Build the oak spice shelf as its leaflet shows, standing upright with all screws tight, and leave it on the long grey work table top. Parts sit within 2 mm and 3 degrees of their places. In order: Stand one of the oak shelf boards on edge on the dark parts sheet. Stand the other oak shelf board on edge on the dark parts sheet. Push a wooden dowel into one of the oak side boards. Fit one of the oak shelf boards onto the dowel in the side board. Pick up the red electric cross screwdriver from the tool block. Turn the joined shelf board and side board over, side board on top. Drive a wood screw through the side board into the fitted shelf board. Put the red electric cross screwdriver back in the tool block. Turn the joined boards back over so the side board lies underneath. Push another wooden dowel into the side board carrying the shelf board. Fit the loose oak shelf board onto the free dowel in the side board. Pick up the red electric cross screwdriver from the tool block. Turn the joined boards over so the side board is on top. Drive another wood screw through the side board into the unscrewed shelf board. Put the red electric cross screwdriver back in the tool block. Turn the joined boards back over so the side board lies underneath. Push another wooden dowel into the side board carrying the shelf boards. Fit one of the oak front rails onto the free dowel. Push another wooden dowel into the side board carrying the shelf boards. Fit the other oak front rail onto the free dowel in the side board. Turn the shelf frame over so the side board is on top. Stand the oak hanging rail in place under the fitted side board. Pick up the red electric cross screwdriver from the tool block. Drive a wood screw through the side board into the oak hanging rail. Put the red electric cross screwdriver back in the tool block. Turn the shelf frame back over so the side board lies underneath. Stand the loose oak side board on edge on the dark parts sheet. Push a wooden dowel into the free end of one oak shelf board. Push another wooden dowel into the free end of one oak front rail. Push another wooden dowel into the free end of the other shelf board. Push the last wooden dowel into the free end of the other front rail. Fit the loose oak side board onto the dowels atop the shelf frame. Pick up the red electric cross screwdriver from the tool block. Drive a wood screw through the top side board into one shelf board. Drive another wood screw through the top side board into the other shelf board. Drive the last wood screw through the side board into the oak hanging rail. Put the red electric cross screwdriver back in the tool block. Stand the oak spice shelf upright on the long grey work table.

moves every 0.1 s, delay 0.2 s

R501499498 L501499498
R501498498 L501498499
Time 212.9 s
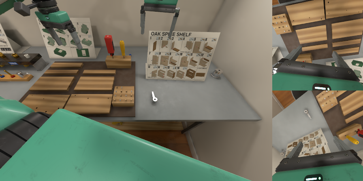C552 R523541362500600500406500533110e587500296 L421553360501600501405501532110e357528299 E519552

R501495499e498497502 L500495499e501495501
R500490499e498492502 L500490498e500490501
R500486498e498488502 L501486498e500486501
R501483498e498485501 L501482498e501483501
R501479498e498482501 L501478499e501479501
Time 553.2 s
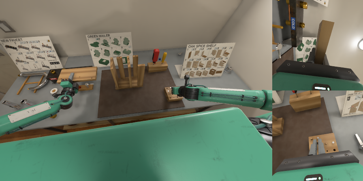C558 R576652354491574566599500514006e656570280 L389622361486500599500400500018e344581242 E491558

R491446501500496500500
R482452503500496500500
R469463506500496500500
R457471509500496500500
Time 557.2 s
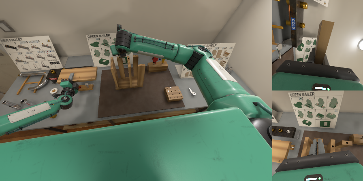C558 R471599389473575561592500540006e577575344 L389622361486500599500400501018e344581242 E491558

R500505503
R502507500
R502508499
R502506499
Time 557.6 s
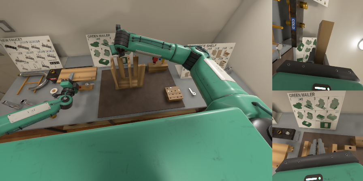C558 R470601392473574561592500540006e575576344 L389622361486500599500400500018e344581241 E491558

R501504499
R501503499
hold
hold
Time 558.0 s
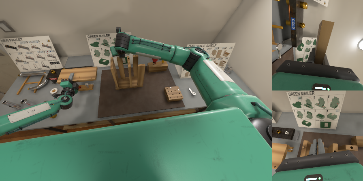C558 R470604392473574561592500540006e575577344 L389622361486500599500400500018e344581242 E491558

hold
R501500500500500500510
R501500499500500500508
R501498499
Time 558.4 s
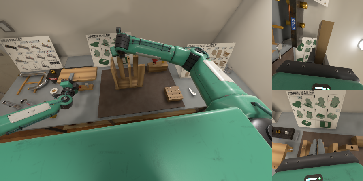C558 R470604392473574561592500540010e575577344 L389622361486500599500400501018e344581242 E491558

R502494498
R502490498500500500500
R502487498498500499500
R502486498494500498500
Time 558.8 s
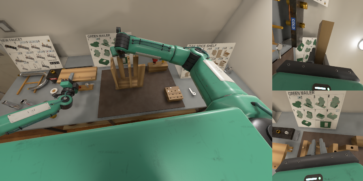C558 R470603392473574561592500540014e575577344 L389622361486500599500400500018e344581241 E491558

R502491498485502494500
R502497498476503491500
R502500497471503489500
R502501496470503488486
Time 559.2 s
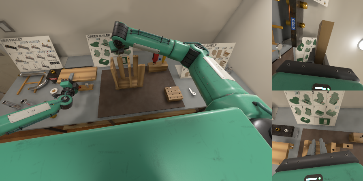C558 R470599392479584549592500538014e572573345 L389622361486500599500400500018e344581242 E491558

R502500495471504489500
R503501495474503490500
R503505496482502494500
R503508497491501497500
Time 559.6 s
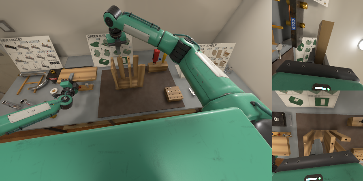C558 R470600391496600509594501533000e557566346 L389622361486501599500400501018e344581241 E491558

R503509498
R502509499
R502511499
R501514499
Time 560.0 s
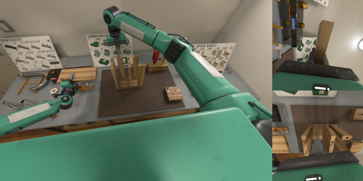C558 R471603390500600496595501532000e550566346 L389622361486500599500400500018e344581242 E491558

R501516500
R502517500
R502517499
R502518499
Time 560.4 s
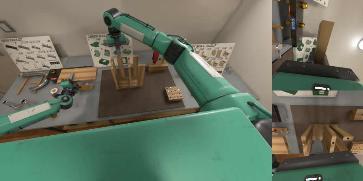C558 R470605391500600497595501532000e549567346 L389622361486500599500400500018e344581242 E491558

R502519499
R502520499
hold
R502519499
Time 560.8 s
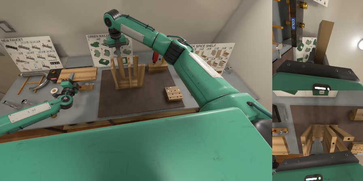C558 R470605391500600497595501532000e549568347 L389622362486500599500400500018e344581243 E491558

hold
hold
hold
hold
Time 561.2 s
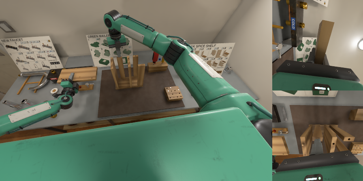C558 R470606391500600497595501532000e549568347 L389622362486500599500400500018e344581243 E491558

R502517500
hold
hold
hold
hold
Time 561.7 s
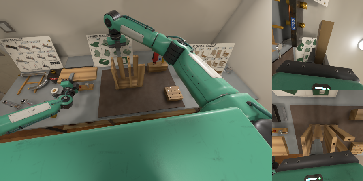C558 R470606391500600498595501532000e549568347 L389622362486500599500400500018e344581243 E491558

R502512499
R502507499
R502498500
R504488499
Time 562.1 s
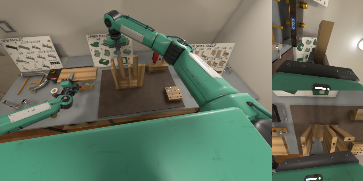C558 R470606391500600497595501532000e549568346 L389622362486500599500400500018e344581243 E491558

R511481499
R522480500501500500520
R539488503501501500500e532493503
R552495507502501501500e548492502
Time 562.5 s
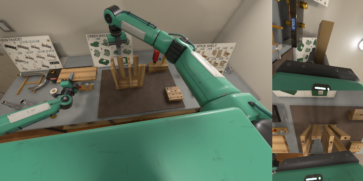C558 R473601390501600497595500532000e551566345 L389622361486501599500400501018e345581241 E491558

R560499510505501501500e556496499
R561501508508502501500e557502495
R558504503509502501500e558506490
R555507496509502502500
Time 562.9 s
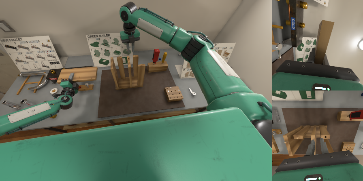C558 R495599394500600503595499531020e570563346 L389622361486501599500400501018e344581241 E491558

R552513488510502502500
R550519480510503502500
R548523474510503502500
R546524472509502503500
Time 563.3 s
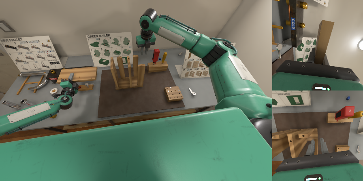C558 R517604392497598517596498527020e596567340 L389622361486500599500400500018e344581241 E491558

R545524471509502503500e552518462
R545524471510502502500
R546525471510502502500
R546525471510502502500
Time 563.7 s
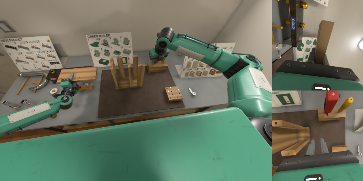C558 R536614381494595532597498523020e620574326 L389622361486500599500400500018e344581241 E491558

R545524471509503503500
R545524471509503503500
R545524471510502502500
R545524470510502502500
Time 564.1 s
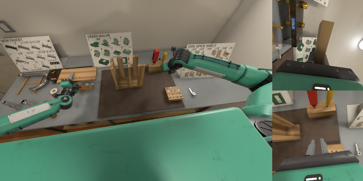C558 R556625369493589545598498519020e641576305 L389622361486500599500400500018e344581242 E491558

R545524470510502503500
R544524470510502503500
R537526466509502502500
R528528463508502502500
